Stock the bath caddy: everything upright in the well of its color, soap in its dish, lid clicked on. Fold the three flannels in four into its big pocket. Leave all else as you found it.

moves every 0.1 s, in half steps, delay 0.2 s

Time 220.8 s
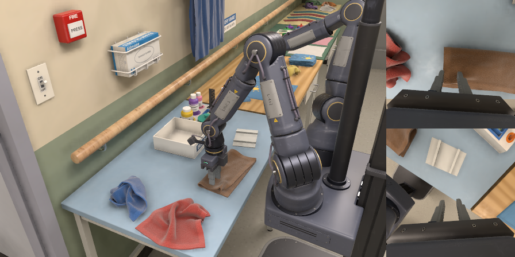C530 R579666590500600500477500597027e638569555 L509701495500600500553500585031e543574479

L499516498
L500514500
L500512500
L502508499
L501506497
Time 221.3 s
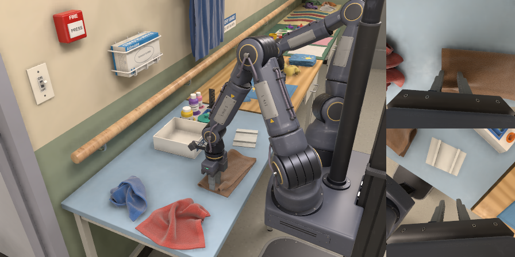C530 R579666590500600500477500597027e638569555 L510707495500600499553500585031e540577482

hold
hold
hold
L501506497500500500497
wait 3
L501504497500500500496
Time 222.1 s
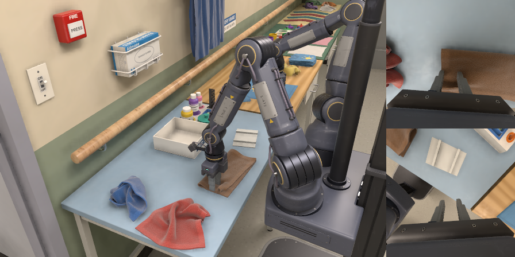C530 R579666590500600500477500597027e638569555 L510707495500600500553500585028e539577482

hold
L501506497500500500497
hold
L501506497500500500497
hold
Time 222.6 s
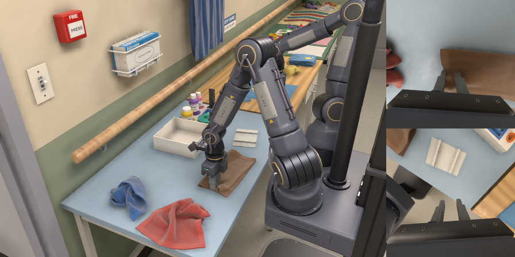C530 R579666590500600500477500597027e638569555 L510707495500600500553500585023e539577482

L501506497500500500496
hold
L501506497500500500495
hold
L501506497498500501495
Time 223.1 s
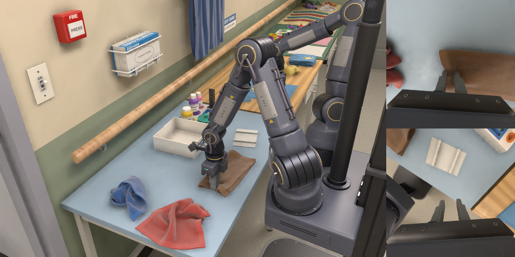C530 R579666590500600500477500597027e638569555 L510707495500600500553500585014e539577482

hold
L500506496500500500497
hold
L501506497500500500495
L501506497500500500495
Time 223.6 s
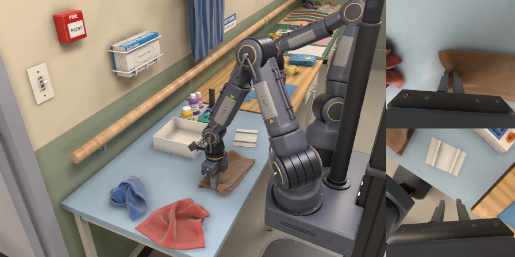C530 R579666590500600500477500597027e638569555 L509707495500600500553500585009e539577482

hold
hold
L503502497
L503500497
L503494497
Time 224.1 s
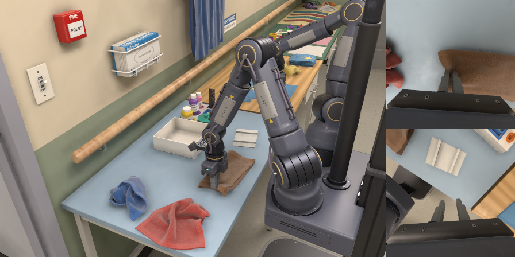C530 R579666590500600500477500597027e638569555 L510707495500600500553500585008e539577482

L504486498
L504480500
L505476502
L507472506e531488496
L508468510e534488495
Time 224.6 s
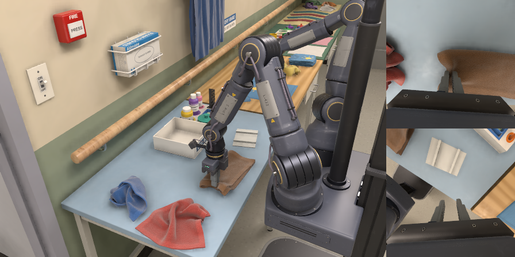C530 R579666590500600500477500597027e638569555 L510703495500600500553500585008e543575480

L511466515
L511466517
L515466520498500501500
L516466524
L518468527496500502500
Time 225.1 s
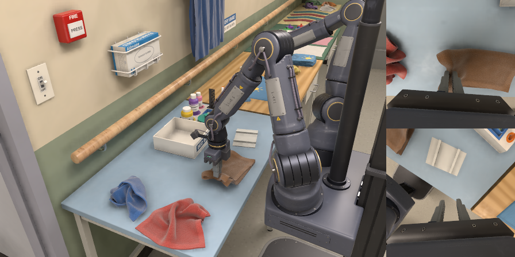C530 R579666590500600500477500597027e638569555 L513695500499600499553501585008e552572478

L520472528493500503500
L522474532492500506500
L524476533490500506500
L525480535490500506500
L526486537488500507500
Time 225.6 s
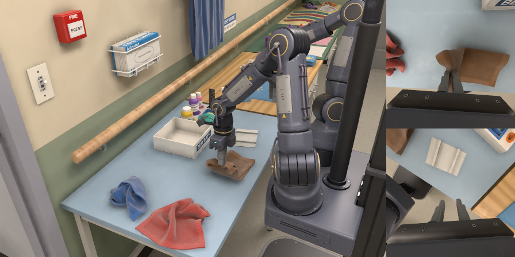C530 R579666590500600500477500597027e638569555 L518687508496600493552508585007e564572481

L524494538489500509500
L525498540487500510500
L526504537486500508500
L525508535486500508500
L523514534486500508500
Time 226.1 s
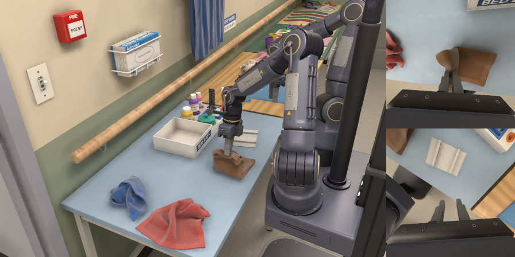C530 R579666590500600500477500597027e638569555 L524686518489598482551522583007e575577490

L522518532487500510500e540542546
L521522530487500510500e539546547
L520526528487500510500
L518528527488502507500
L516528524490502506500
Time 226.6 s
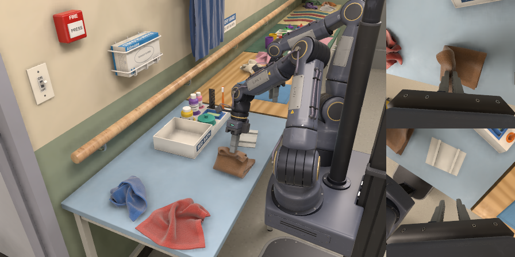C530 R579666590500600500477500597027e638569555 L530691527481593470549536580007e585588501

L515528520492500506500
L513528516493500505500
L511528515493500505500
L508528514494500502500
L508524510494500502500
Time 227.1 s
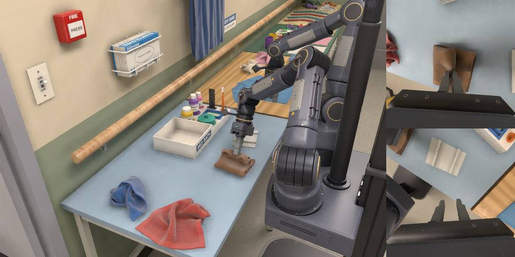C530 R579666590500600500477500597027e638569555 L534699533476590462547544576007e588598509

L507518506
L503510503499500503500
L501504502
hold
hold
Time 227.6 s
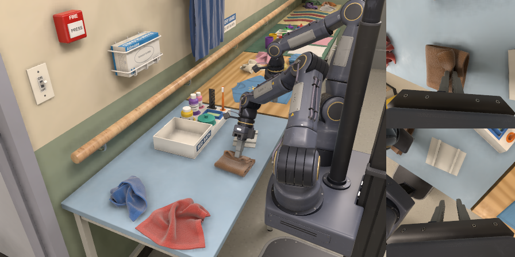C530 R579666590500600500477500597027e638569555 L535703535475588460546547575007e589602512

L501500497
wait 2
R506496504500502500500 L501498497498500501500
R511494511500504500500 L501498497494500502500
R518492523500508500500 L501496497492500506500
R524490533500512500500 L501496497489500509500
R533486543500516500500 L499494498483500511500
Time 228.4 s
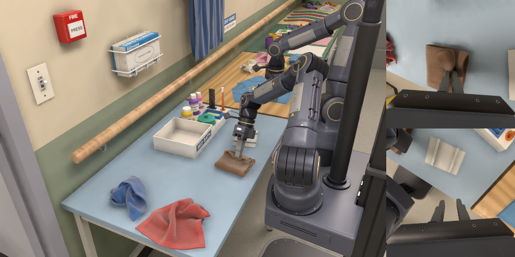C530 R580665592500600500479500598027e639569555 L535703535474587458546550574007e590604513

R539484547500518500500 L499494498480500510500
R540484551500518500500 L501494497479500513500
R538484549501516502500 L501494497479500513500
R535484544502516499500 L501494497477500514500
R530486537502514499500 L498494496477500514500
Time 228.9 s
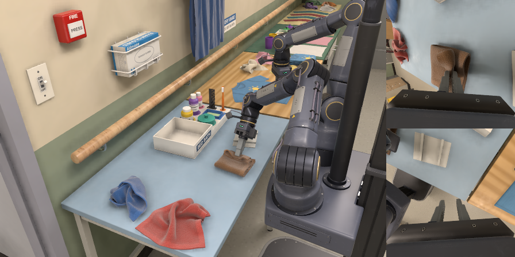C530 R589662604500600499494501600027e639569554 L535702535466576445540565565007e593612516

R522490528500510500500 L500494496479500513500e512546514
R516494517500506500500 L501496497483500511500
R507496506 L501496497489500509500
L499496498492500506500
R501498497 L499498498494500502500
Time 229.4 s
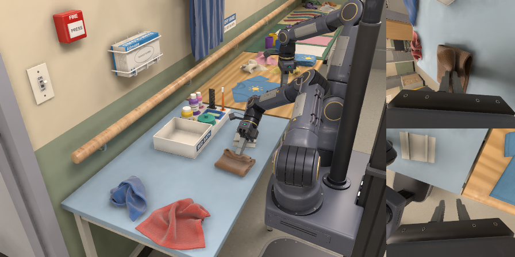C530 R595660612500600500503500600027e638569554 L535700535458561433533579552006e595622520

hold
hold
hold
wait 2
R498498494
hold
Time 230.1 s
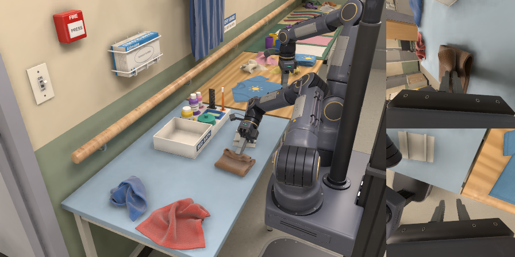C530 R595660612500600500503500600027e638569554 L535700535458559431531581550006e595623520

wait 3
L501498497
L501496497500500500503
hold
L499496498500500500511
L499496498
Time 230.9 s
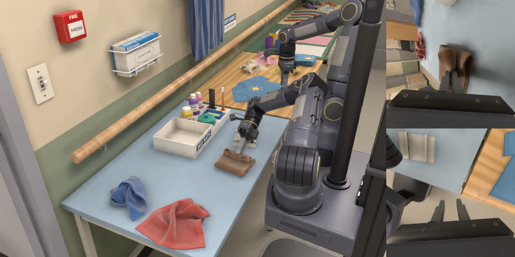C530 R595660612500600500503500600027e638569554 L535700535458559431531581550006e595623520

L502494499500500500506
L503494501
L507492506501500502504
L508490510
L511488515
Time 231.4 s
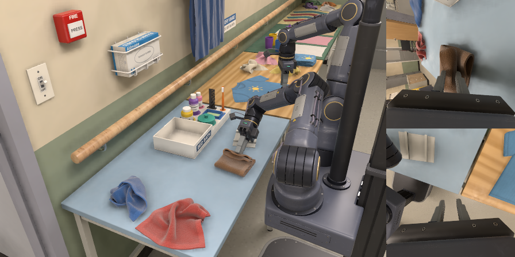C530 R595660612500600500503500600027e638569554 L535699536458559431531581550028e595622520

L511488517
L514488518
L514488518502500499500
L513486516505500496503
L510484513508500494500
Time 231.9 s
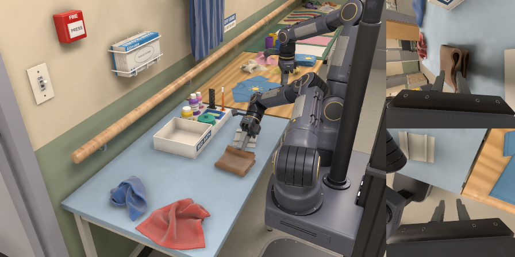C530 R595660612500600500503500600027e638569554 L538696540457559431531581550027e595623520

L507480508516500491500
L503476501521500487500
L501472497525500483500
L500472496527500482500
L501470497530500483500
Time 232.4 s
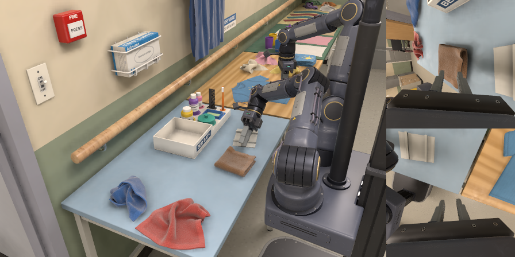C530 R595660612500600500503500600027e638569554 L540691543462570439537572559030e593612516

L499470498530500483500e493438462
L499472498526500485500
L500478496521500487500
L500484496516500491500
L501490497510500494500
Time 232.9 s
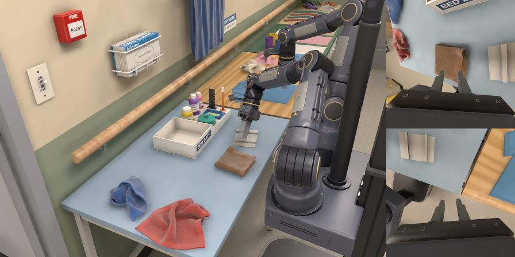C530 R595660612500600500503500600027e638569554 L540684543474587459546549574030e591597507

L501494497
R501498497
hold
hold
R495500489500502500500 L495496489504502498500
R487504479500504500503 L490494476505504496500
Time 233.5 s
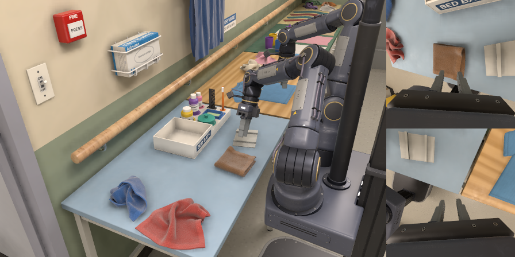C530 R595660612500600500503500600027e638569554 L540683543478591464548542577030e590594505

R475508465500506500500 L481488458510508492500
R463514452500508500504 L475484443513510488500
R454518441500510500500 L467480429515512485500
R449522432502512499500 L463478420515514485500
R445522429500514500500 L461480415515516485500
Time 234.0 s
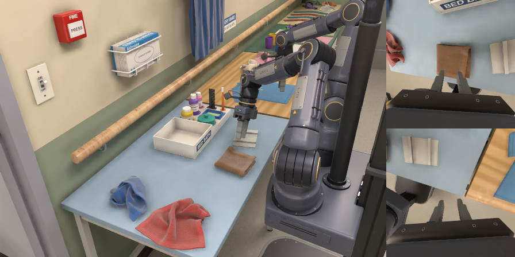C530 R589662604500600500508500600031e638569554 L536680534482594472555533577030e585582494

R446522427501514502503 L462482412514518486500e451446418
R444524428501514502500 L460488408511520489500e454456419
R447524429500512500500 L465492409508520493500e456464423
R448522431500512500500 L465496409506520493500e457470427
R447522429500512500504 L462500407504522494500
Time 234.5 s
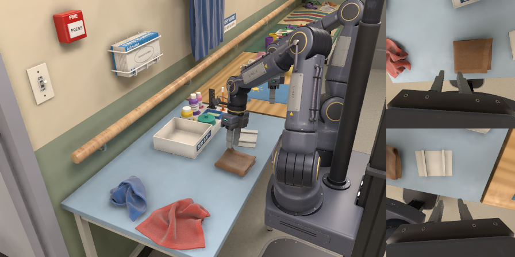C530 R575669587500600500520499598034e632568555 L525676512491599486570517570030e572569473

R445522429499512503500e443492487 L461502406503522497500
R445522429498514501500e439492482 L463500405503522497500
R448520431500512500500e437494478 L465500409503522497500
R448522431502512499500e434496477 L462500407503522497500
R450520430504512500500 L465500409503522497500
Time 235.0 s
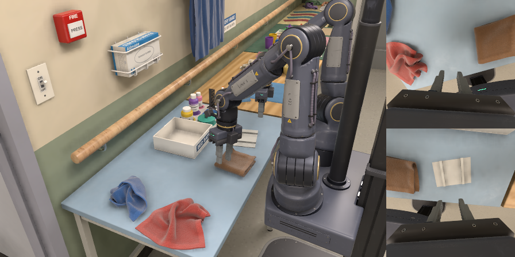C530 R561675569501600500531500595038e617566552 L515676488493599492583510555030e561564452

R449518428506512500500 L464500407503522497497
R450518425507510497500 L463500405501522497500
R451518427507510497500 L464500407500522496497
R452516429506510498500 L463500409502522495500e471542371
R452516429506510498500 L461500406503524497500e480552372
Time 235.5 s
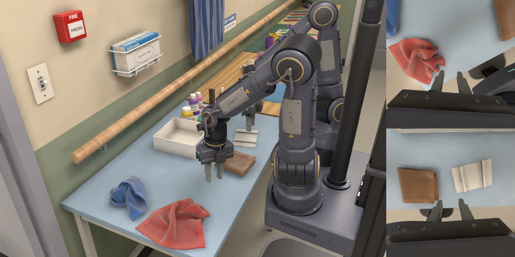C530 R547681550503600505540494591038e599567542 L506677464496600496593505537030e552567424

R452516429507508497500 L464500407501522497500e496548396
R452518429507510497500 L466500410501522497500
R452518431507510497500 L469506420501520497500
R456520434506510498500 L476514430500518500500
R461524442506506498500 L484520444500514500500
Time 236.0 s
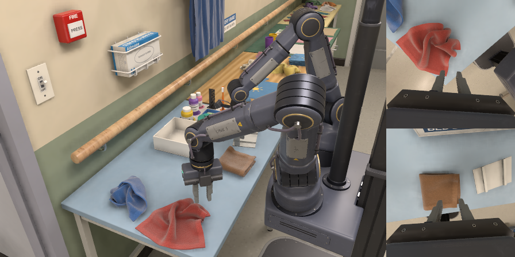C530 R534685532507599511548487587038e583572526 L496678441500600500598500518027e550579399

R470526454504506498500 L489520457500512500500
R477528466 L495516472498510501500
R486528476 L497512482498506501500
R495522487 L501506491
R497514493
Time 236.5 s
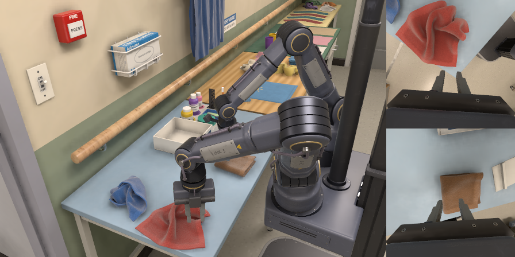C530 R525692519510598515552482583038e573579516 L492683429500600500600500506027e549584393

hold
hold
hold
hold
hold
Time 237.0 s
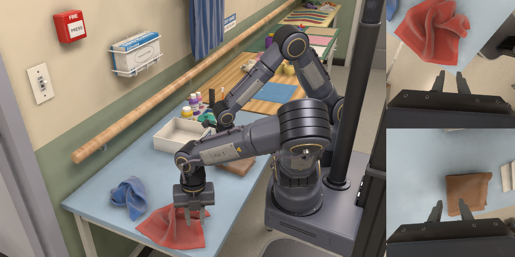C530 R524695518509598515552483583038e572580516 L492684428500600500600500506027e549584392

R503500503 L502498504
hold
R503500503
hold
R503498501
hold
R503502501
R503508503
R506516504500502500500
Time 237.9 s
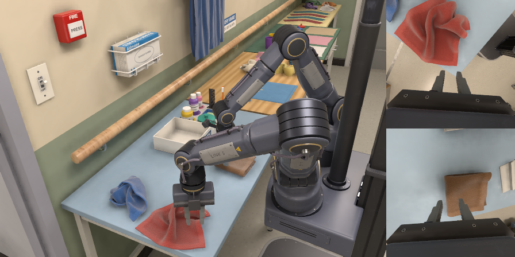C530 R524695518509598515552483583038e572580516 L492684428500600500600500506027e549584393

R507520506501504502500
R509524505
R509526505501504502500
R506524504
R503520503
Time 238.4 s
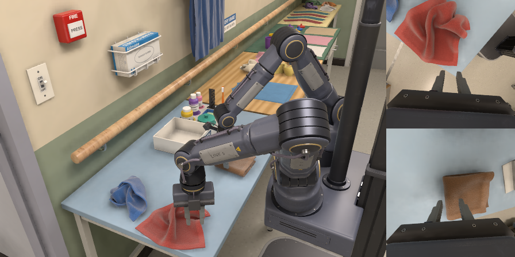C530 R525700519509598515554483582038e569582515 L492684428500600500600500506027e549584393

R503518503
R503516501500500500500
R503512501
R503510501
R503506501
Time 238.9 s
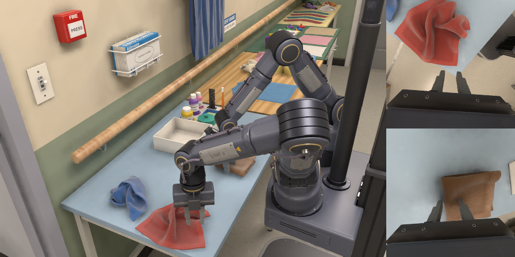C530 R526705520509598515555483582038e567584514 L492684428500600500600500506027e549584393

R503504501
R503502501
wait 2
R503502501500500500497
L503496501
R503500501500500500493
R503500501
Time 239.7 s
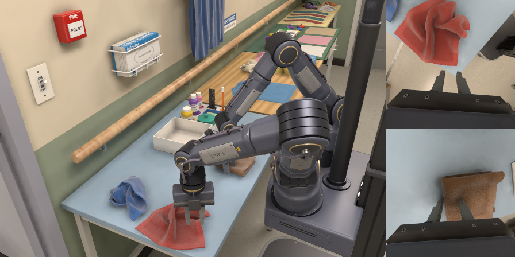C530 R526706520509598515555482582038e566585514 L492684428500600500600500506027e549584393

hold
hold
R502502499498500501496
hold
hold
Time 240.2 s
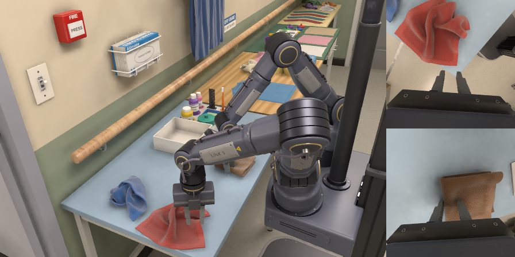C530 R526706520510598515555482582028e566585514 L492684428500600500600500506027e549584393

hold
R502502499501500502496
hold
hold
hold
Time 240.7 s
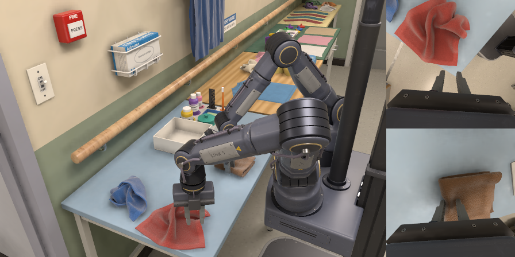C530 R526706520509598516555482581025e566585513 L492684428500600500600500506027e549584393

R503502501498500501495
hold
R503502501
hold
R503502501500500500495
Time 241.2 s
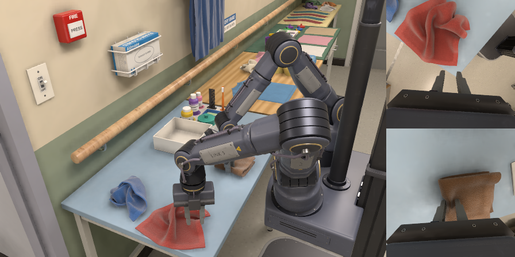C530 R526706520509598515555482582021e566585514 L492684428500600500600500506027e549584393

hold
hold
hold
R503504501500500500495
hold
hold
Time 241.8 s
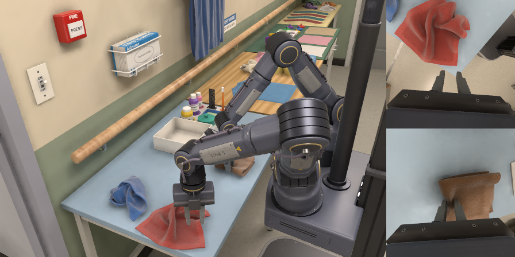C530 R526706520509598515555482581014e566585514 L492684428500600500600500506027e549584393

hold
R502504499498500501495
hold
R502504499
hold
R502504499500500500495
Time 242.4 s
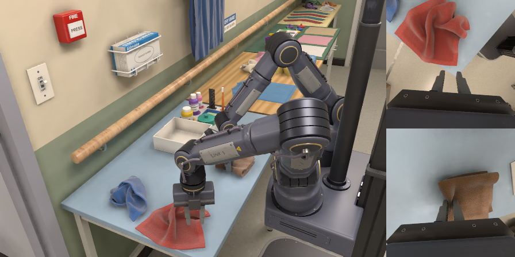C530 R526706520509598515555482581011e566585514 L492684428500600500600500506027e549584393

hold
R502504499498500501495
R502504499498500501495
hold
hold
